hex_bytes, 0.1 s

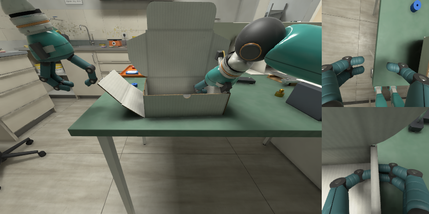R 172 184 404, -4 75 66, 100 0 5, 4, tips 0 -10 128, 12 12 129, -12 12 129. L -249 134 338, 14 97 21, 99 -15 4, 44, tips 0 31 130, 12 -30 130, -12 -30 130. Base. Head 0 32. Camera 201, 0 52 85, 100 0 0

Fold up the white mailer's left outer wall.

800800800800800800FFF8008008008008008008008008007F78AA83F800800800A68800800800800800800800800800800800800800800
